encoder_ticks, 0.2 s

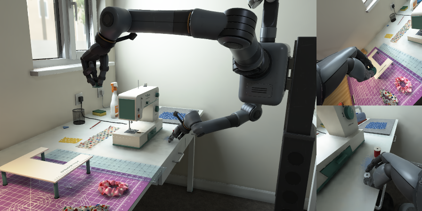R joints 6 6 -52 86 -36 -82 147, 514 -37 17, 54 26 -80, 27 -95 -13, 6, tips 17 31 123, 25 63 124, 6 44 69, -13 41 61. L joints 82 116 -78 99 111 -57 -4, 515 552 422, -2 2 -100, -100 8 2, 5, tips 17 -36 123, 25 -58 125, 6 -56 125, -14 -42 56. Torso joints 696. Base. Camera -89 1225 549, 47 -85 -23, -88 -48 1
2120,2122,1460,3028,1643,1115,3721,6,17,31,123,25,63,124,6,44,69,-13,41,61,2981,3373,1159,3178,3307,1395,2000,5,17,-36,123,25,-58,125,6,-56,125,-14,-42,56,696,0,0,2048

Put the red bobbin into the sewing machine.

2124,2113,1464,3044,1643,1096,3704,0,18,34,122,25,59,123,6,44,70,-13,41,61,2981,3372,1158,3177,3307,1395,1999,0,19,-54,117,24,-49,122,6,-48,121,-13,-42,57,696,0,0,2048
